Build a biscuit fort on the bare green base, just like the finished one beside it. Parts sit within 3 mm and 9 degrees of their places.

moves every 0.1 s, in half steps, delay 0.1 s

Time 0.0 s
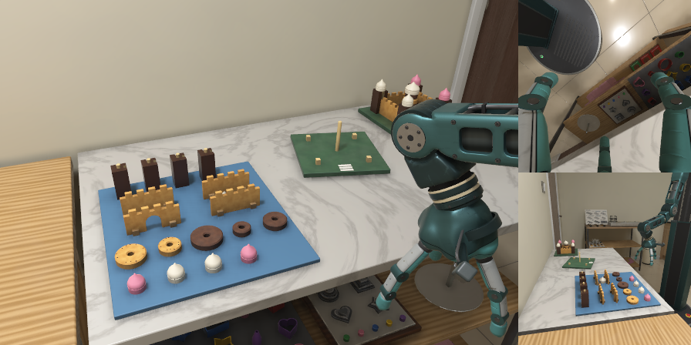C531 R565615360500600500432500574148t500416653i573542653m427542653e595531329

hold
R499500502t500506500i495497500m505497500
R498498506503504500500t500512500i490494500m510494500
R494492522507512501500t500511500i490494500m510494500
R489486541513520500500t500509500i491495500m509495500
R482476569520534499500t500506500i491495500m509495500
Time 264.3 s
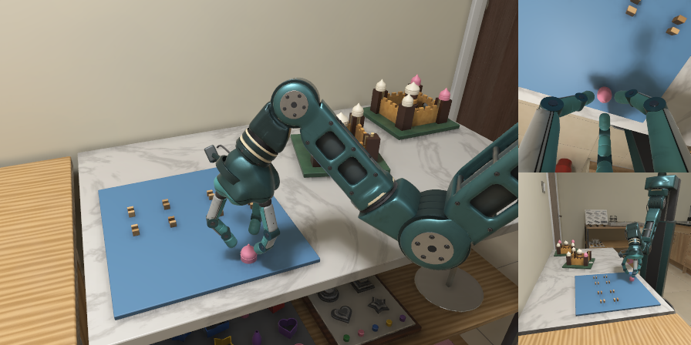C531 R496614387500600500598500520036t500473653i523513652m477513652e563594368

R500526500
R500520500
R500514500
R500510500
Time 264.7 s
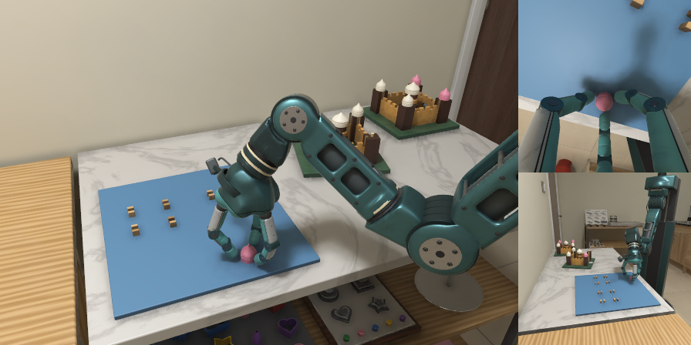C531 R497620387500600500598500520036t500473653i523513652m477513652e566595367

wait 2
R500500500
hold
Rt500503500i498499500m502499500
Rt500505500i496498500m504498500
Rt500505500
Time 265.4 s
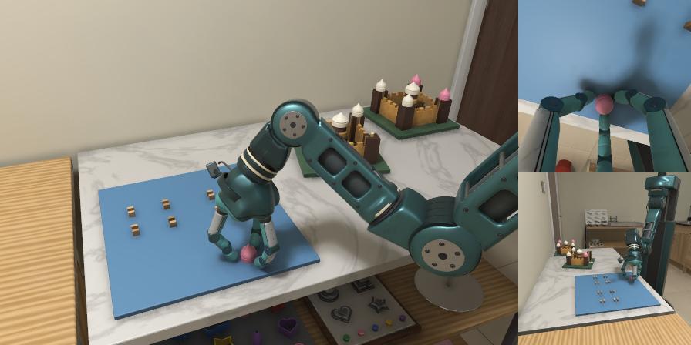C531 R497621387500600500598500520034t500475653i522513652m478513652e566595367

Rt500505500i496498500m504498500
Rt500505500i496498500m504498500
Rt500505500i496498500m504498500
Rt500501500i499499500m501499500
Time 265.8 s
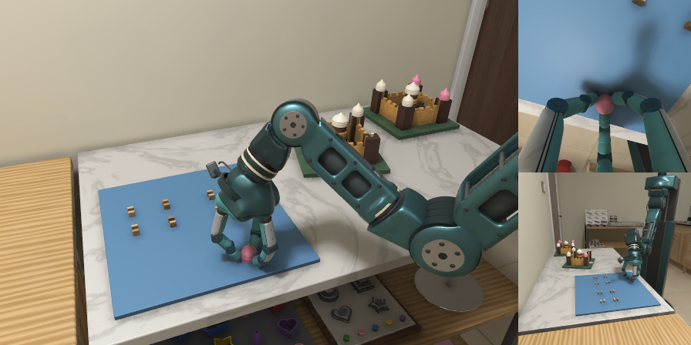C531 R497621387500600500598500520025t500480653i518511653m482511653e566595367

Rt500504497i495497497m505497497
Rt500507496i491495495m509495495
hold
hold
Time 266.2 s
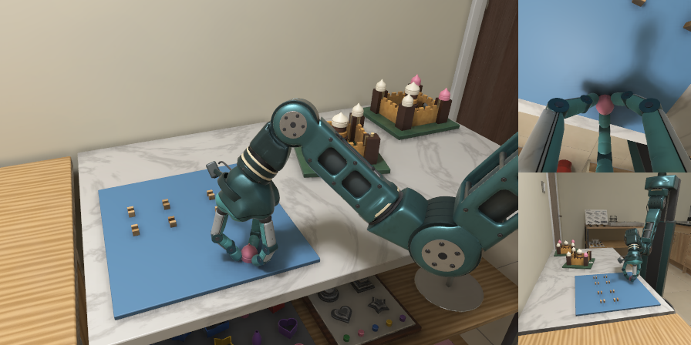C531 R497621387500600500598500520022t500481652i517510652m483510652e566595367

R500496500i493496497
R500488500
R501468506
R503448516500504500500
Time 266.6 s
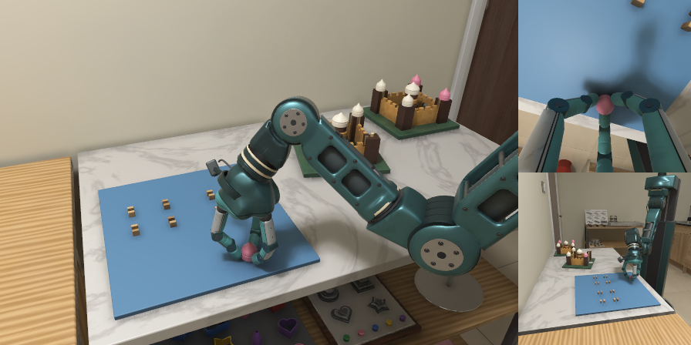C531 R497619387500600500598500520022t500481652i517510652m483510652e566595367

R508428536500510500500
R516416557499514498500
R526414583499520498500
R536422603500526500500
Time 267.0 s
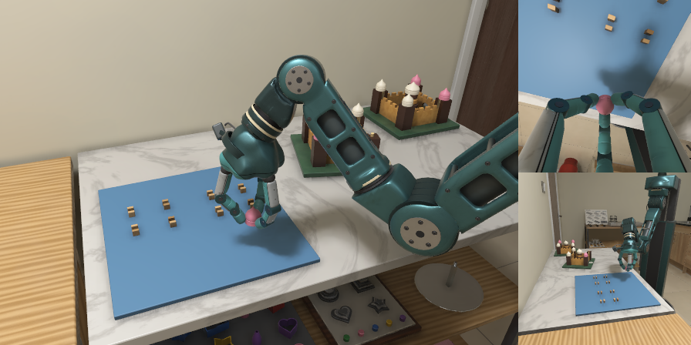C531 R500602399500600499599500510022t500481652i517510652m483510652e559589376

R548444614500530500500
R557466615502532499500
R565486613501532497500
R570494610502532499500
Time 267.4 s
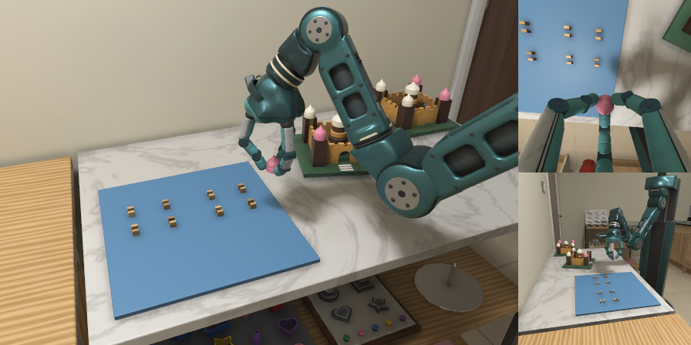C531 R511594422500600500599500488022t500481652i517510652m483510652e561584389

R578498607500532500500
R585500604500532500500
R591500598502530499500
R596500594502530499500
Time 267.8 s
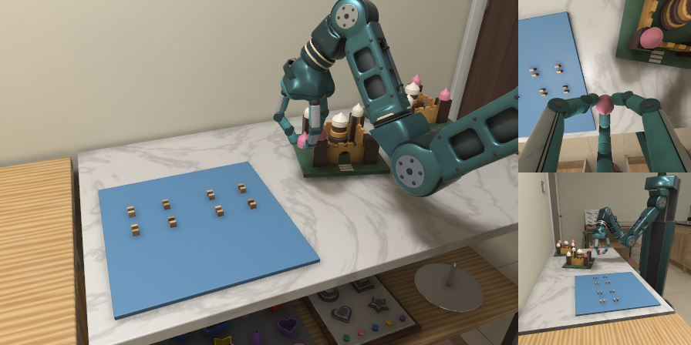C531 R528594443500600499594500466022t500481652i517510652m483510652e570582398

R603500586502532499500
R608500582502532499500
R608498573502530499500
R604498564502528499500
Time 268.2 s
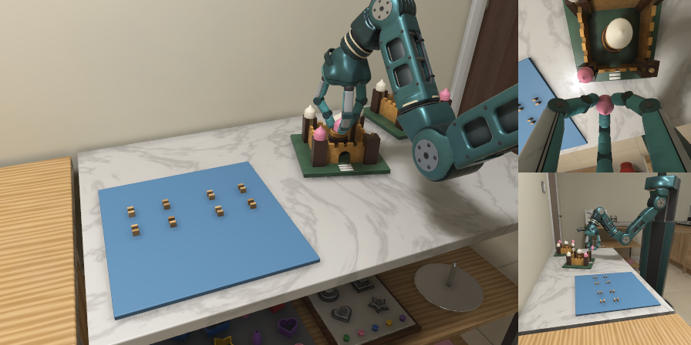C531 R549593460500600500584500446022t500481652i517510652m483510652e581581406

R586502545500522500500
R566504531500516500500
R539508517501510497500
R520512508
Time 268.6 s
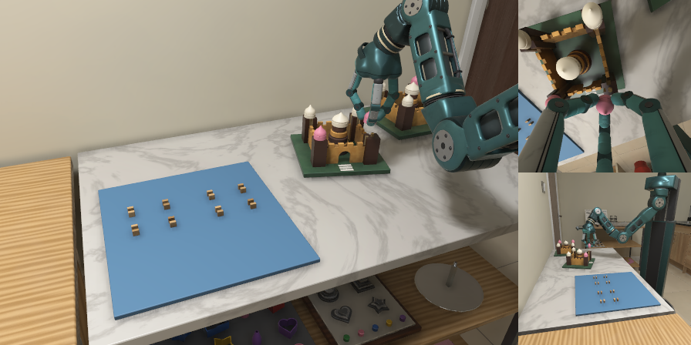C531 R564594468500600500577500436022t500481652i517510652m483510652e588580408

hold
R501504502500500500500
R500500500
hold
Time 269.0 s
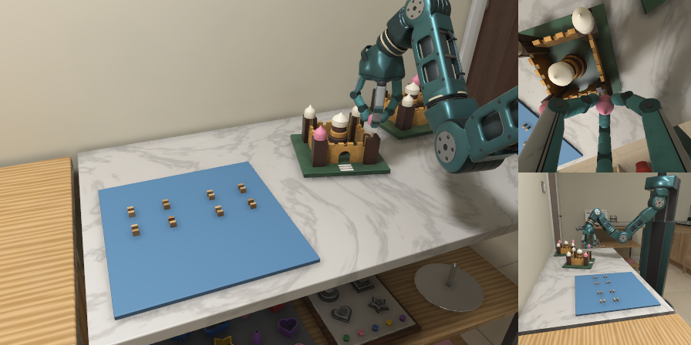C531 R565596468500600500577500436022t500481652i517510652m483510652e588581408

hold
hold
R500504500
R500510500502500499500
R500518500
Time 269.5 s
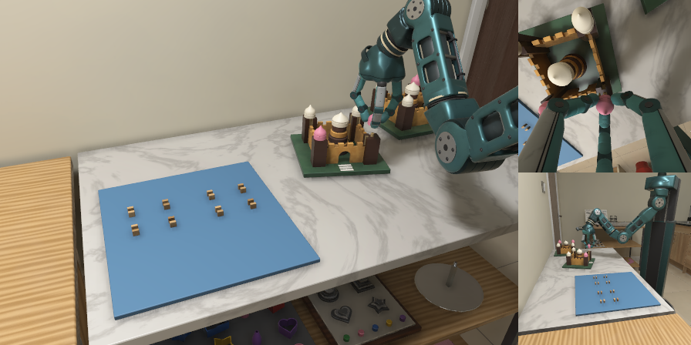C531 R565596468500600500577500436022t500481652i517510652m483510652e588581407

R500522500
R500522500
R500520500
R500516500
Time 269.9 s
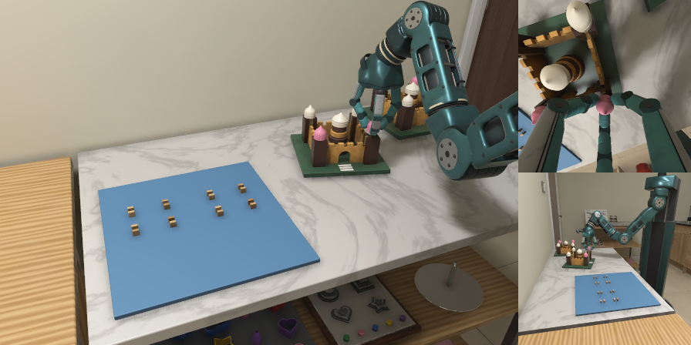C531 R565601468501600500577500436022t500481652i517510652m483510652e589583405

R500512500
R499510498
hold
R500504500
